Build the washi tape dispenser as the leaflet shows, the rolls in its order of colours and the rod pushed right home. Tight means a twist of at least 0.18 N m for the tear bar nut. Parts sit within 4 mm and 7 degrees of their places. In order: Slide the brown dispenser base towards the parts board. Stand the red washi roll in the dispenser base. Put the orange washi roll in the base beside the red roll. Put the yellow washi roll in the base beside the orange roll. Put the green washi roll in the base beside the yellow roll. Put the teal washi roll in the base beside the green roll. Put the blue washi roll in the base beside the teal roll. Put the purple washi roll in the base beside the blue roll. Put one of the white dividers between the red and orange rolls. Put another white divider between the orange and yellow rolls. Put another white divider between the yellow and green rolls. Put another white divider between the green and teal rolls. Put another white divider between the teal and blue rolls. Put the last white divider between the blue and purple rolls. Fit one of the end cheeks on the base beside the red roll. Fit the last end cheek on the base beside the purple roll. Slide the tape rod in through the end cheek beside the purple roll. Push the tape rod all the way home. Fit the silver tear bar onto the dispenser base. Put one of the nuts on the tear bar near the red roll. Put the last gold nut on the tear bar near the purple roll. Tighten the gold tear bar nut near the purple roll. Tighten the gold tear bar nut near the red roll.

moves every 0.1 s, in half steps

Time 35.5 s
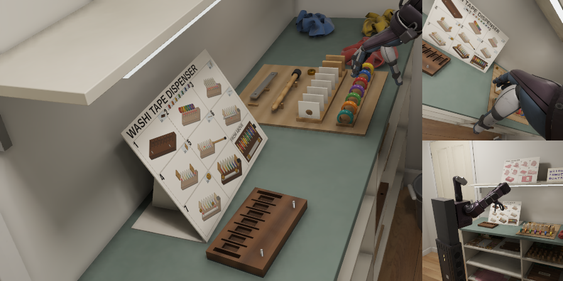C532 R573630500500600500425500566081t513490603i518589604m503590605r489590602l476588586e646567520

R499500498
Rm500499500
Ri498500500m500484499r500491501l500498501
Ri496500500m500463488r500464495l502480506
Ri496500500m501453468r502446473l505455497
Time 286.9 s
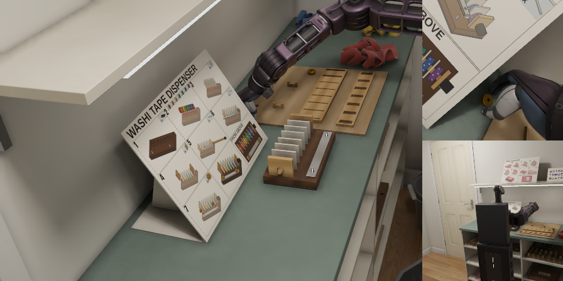C532 R500690568500600500403500523034t512516605i520562605m505562605r492533555l482533550e583624586

hold
hold
hold
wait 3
R502500499t500507500i500490500m500495500
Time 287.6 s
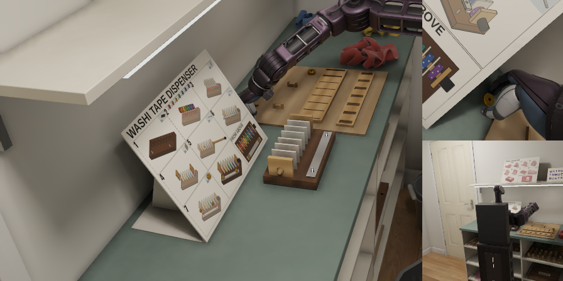C532 R500691568500600500403500523033t512516605i520562605m505562605r492533555l482533550e583624586

hold
R500500498i500494500m500495500
R500500498t500501500m500495500
Ri500498500
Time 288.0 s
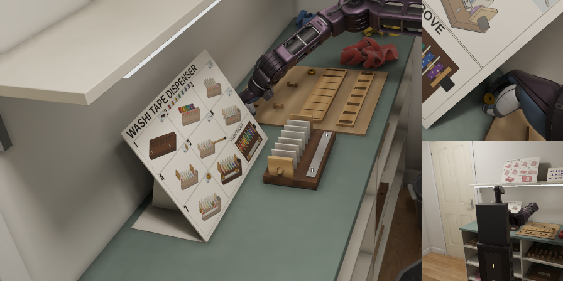C532 R500691568500600500403500523022t512521605i520555606m505556606r492533555l482533550e583625586

Rt501508498i499494499m500497499l500500499
Rt502514497i499492498m500496498r500500498l500500498
Rt502514496
R500494498t501514496i499492498m500495498r500500497l501500498
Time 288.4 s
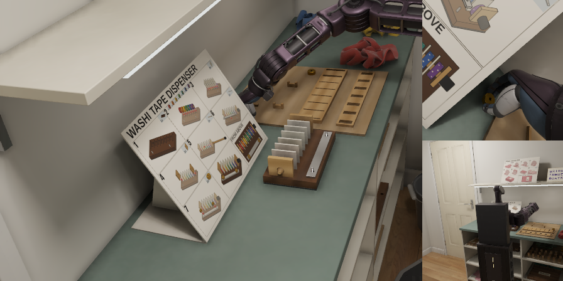C532 R500691568500600500403500523019t512523604i520554606m505555605r492533553l482533549e583625586

R500490498l501500498
R500482498m500494498r500500498
R502474499t502513497i498491497r500500498l500500498
R502466499
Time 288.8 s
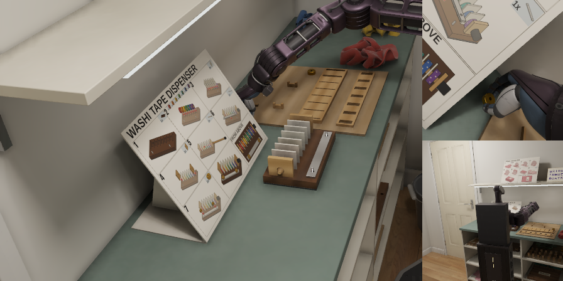C532 R500687569500600500403500523019t512523604i520553606m505555605r492533551l483533546e583623586

R501460496r500500498l500500498
R501436496
R501412496
R505400495m500495498r500501498l500501498e511446497
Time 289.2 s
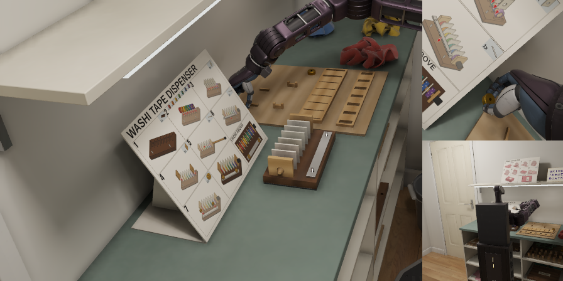C532 R500672568499600500403499523019t512522605i520553606m505555605r492533549l482533545e585617587

R509398488
R521404474500498498500t503515496
R533414459500496498500t503517495i499491497m500494498r499501499l500501499
R548440440500486500500t503519494i499490497m500493497
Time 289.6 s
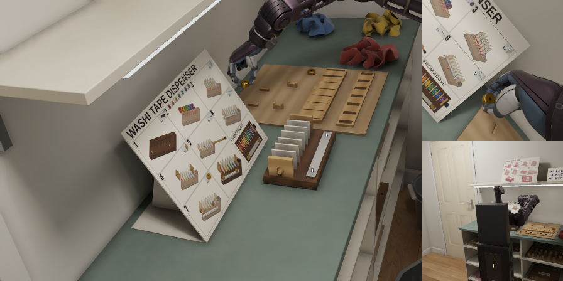C532 R505653562500600500402500521019t512523605i520553606m505555605r492534547l482535543e589605587

R558466426500476500500e526462511
R564490419500474500500r500501500e521470507
R565506416500476498500i498489496e514478502
R564516413500478498500
